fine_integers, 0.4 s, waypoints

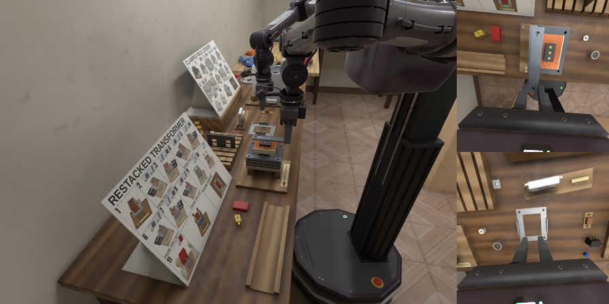R 381 -304 126, 0 0 -100, -27 -96 0, 21. L 347 85 194, 0 0 -100, -28 -96 0, 19. Base. Camera 514 775 629, 3 -82 -57, -100 0 -6
38077,-30404,12641,-31085,4287,-4,2075,34712,8490,19381,-31049,4483,-3,1947,0,0,0

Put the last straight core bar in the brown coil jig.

38087,-30445,12702,-31072,4289,-24,2075,33289,511,17886,-31109,4490,-48,47,7,6,-4
